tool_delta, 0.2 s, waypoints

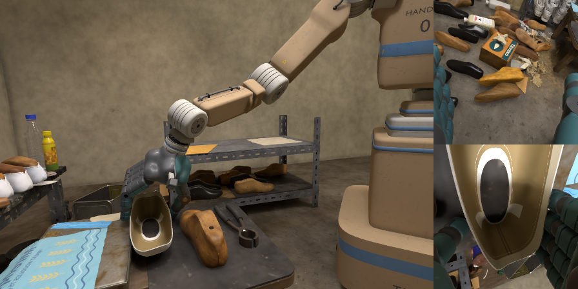R -190 264 615, -45 88 16, -87 -39 -30, 97, tips 0 -65 180, 43 58 184, 14 58 184, -14 58 184, -43 58 184. L 712 154 181, -87 42 -27, -42 -32 85, 156, tips 0 97 180, 43 -93 183, 14 -93 183, -14 -93 183, -43 -93 183. Camera 316, -1 16 99, 100 4 0

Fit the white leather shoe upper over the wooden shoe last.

R501496506498500501479t500512500i500489500m500489500r500489500l500489500 L500500500500500500500
